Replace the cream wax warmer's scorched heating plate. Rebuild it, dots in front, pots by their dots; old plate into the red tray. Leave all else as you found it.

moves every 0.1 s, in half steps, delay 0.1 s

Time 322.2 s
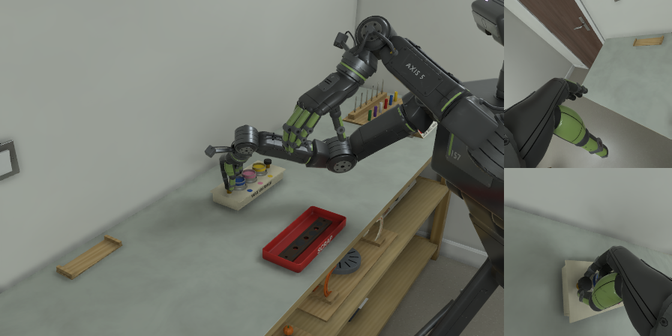C527 R481702614500600499469501595011t515529624i516565625m506544567r490540560l479539554e565672609 L530606490500600500595500533096t515512623i521394624m504394625r487393622l472396602e602590447

R504496498502516500500
R504496498502442500500
R506496500500406498500
R504496500500396498500
R502498498500394500500
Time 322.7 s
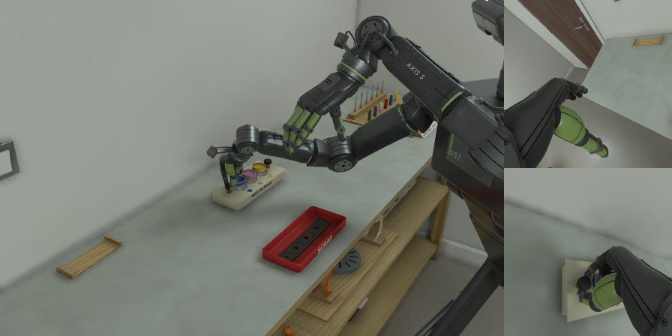C527 R481702614501600500447500585013t515527624i516567625m506544569r490540561l479539556e565672611 L530606491500600500595500533096t515512623i521394624m504394625r487393622l472396602e602590447

R502498496500394500500t499501500e546504585
R502496496498394500500
R504496496498394500500t500501501i499502500m500500505r500500505l500500504
R504496498498396500500t501502500i500497500r500500504
R502496500498400500500t501507499i501492499m500500501r500501501l500500501
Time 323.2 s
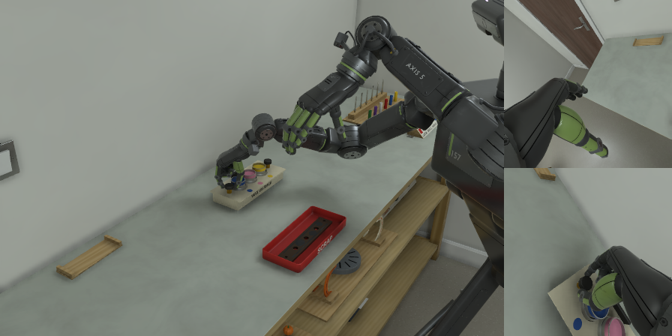C527 R482702614501600501400501502013t515528624i515569625m506543572r490540564l479539558e577672632 L530606491500600500595500533096t515512623i521394624m504394625r487393622l472396602e602590447

R500494500498458502500t501511497i502486497m500500497r500500497l500500497
R500494500498538502500l501500497
R502496498498586502500t500512497i501488497m500500497r500500497l501501497
R502496498500602502500m500500497r500500497l501501498
R500496500500604502500m500500497l500500498
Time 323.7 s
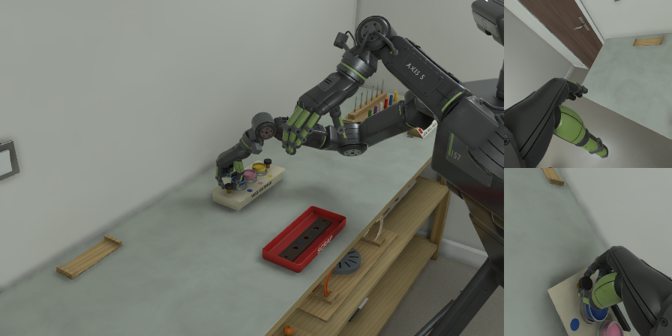C527 R481702614500600500401500512010t515530624i516566625m506544569r490540561l479540555e577671634 L530606490500600500595500533096t515512623i521394624m504394625r487393622l472396602e602590447

R500496502500606502500m500500497r500500497l500500498
R502496502500608500500
R502496502500608500500t502510497i501490497m500500497r500501498l500501498
R502496502502604500500t501505499i501495499m500500499r500500499l500500499
R504496502502600500500t499500500i500501500m500500501r500500501l500500501
